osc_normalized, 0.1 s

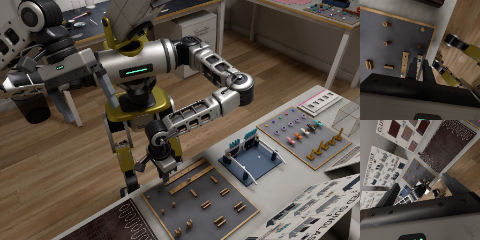R 431 -152 433, 40 19 -90, -36 -87 -34, 110. L 384 -5 56, 0 0 -100, -96 -28 0, 14. Base. Camera 935 -95 799, -72 21 -66, 32 94 -5

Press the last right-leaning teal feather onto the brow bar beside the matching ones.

[0.000, 0.000, 0.000, 0.000, 0.000, 0.000, -1.00, 0.000, 0.000, -0.032, 0.000, 0.000, 0.000, 0.78, 0.000, 0.000, 0.000]
